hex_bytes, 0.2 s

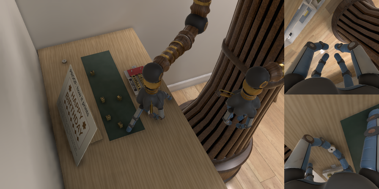R 44 1014 698, 0 100 0, -69 0 73, 17, tips 0 -18 161, 137 0 166, 1 19 161, -132 0 168. L 420 970 635, 0 100 0, -42 0 91, 34, tips 0 27 179, 27 0 179, 0 -27 178, -27 0 179. Base. Camera 1844, 0 78 63, 100 0 0

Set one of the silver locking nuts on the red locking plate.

8038096FC800800800FCE8008008007D38008227FF7EF7F584080082C800800800800800800D2C800800800800800800800800800800800800800800800
